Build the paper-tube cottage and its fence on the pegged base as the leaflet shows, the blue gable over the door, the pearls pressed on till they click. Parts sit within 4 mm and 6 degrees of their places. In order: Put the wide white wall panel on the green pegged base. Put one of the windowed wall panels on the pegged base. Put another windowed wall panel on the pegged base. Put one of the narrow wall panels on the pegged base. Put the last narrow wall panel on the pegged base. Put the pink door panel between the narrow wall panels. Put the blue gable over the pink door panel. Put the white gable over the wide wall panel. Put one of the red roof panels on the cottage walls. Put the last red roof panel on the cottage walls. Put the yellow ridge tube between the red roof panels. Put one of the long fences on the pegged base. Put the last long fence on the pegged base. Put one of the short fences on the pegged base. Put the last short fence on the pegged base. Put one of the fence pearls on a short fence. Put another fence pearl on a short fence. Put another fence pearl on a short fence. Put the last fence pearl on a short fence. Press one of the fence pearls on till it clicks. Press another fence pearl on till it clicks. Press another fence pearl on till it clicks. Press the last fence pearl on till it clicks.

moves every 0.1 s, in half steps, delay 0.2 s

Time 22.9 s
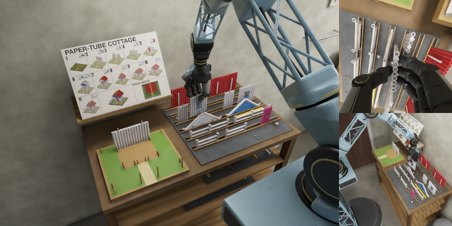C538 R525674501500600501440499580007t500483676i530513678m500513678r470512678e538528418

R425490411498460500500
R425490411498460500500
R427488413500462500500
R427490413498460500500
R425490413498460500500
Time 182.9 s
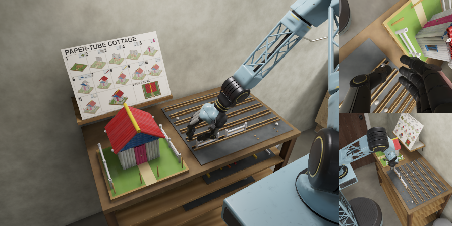C538 R522692454452588508419453534017t500479676i530520679m500519678r470520678e621537435

R522502505496538488500e522518503
R522502507496538488500e508510504
R522504505496538488500e498508506
R520504505496538488500e490504506
R520504505496538486500e484500507
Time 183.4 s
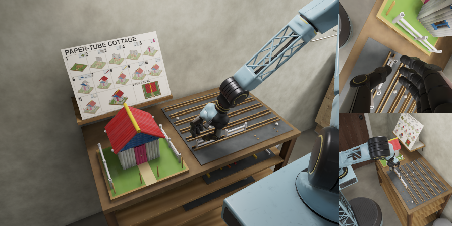C538 R529693456466592519431462561017t500479676i530520679m500519678r470520678e629543435

R522504507496538486500e478498507
R522502507496538488500
R518502505498532490500
R514502504498524490500
R508502502498514494500
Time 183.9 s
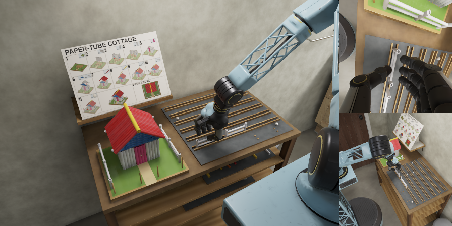C538 R535693457483596524452471583017t500479676i530520679m500519678r470520678e626543437

hold
hold
hold
R496518506502500500500
R494538510504500500500
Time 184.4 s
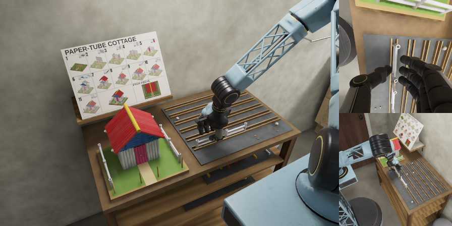C538 R537694458490596524461474588017t500479676i530520679m500519678r470520678e623543438

R492548512
R494540510
R498524506
hold
hold
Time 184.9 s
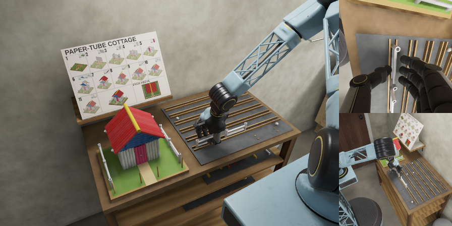C538 R536702460490596526461472588017t500479676i530520679m500519678r470520678e622551443

hold
Rt500504500i500495500m500497501r500496500
Rt500506500i500494500m500495501r500494500
Ri500494500m500495500
Rt500506500i500494500m500493500r500494500
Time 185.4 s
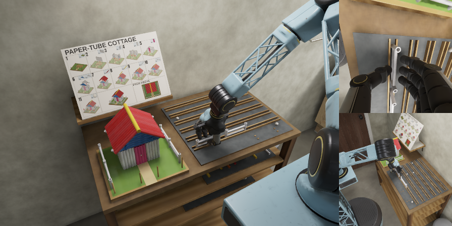C538 R536703460490596526461472588015t500480676i530518679m500518678r470518678e622552443

Rt500506500i500494500m500493500r500494500
Rt500501500i500497500r500494500
Rt500504498i500497499m500498499r500498499
Rt500509495i500496497m500497497r500497497
Rt500514494i500494497m500495497r500496497
